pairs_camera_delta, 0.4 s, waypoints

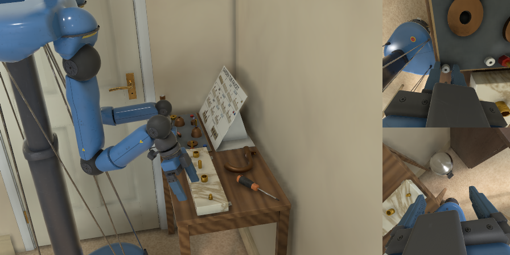R -10 192 1330, 40 87 30, -38 45 -81, 94. L -108 114 1908, 6 88 46, 99 0 -12, 26. Base. Camera 1009, -6 -88 -47

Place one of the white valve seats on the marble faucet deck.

L: position x=+0 y=-1 z=+0 rotation rx=+0.0 ry=+0.0 rz=+0.1 grip=-15 | base forward=+0 left=+0 turn_left=+0.0
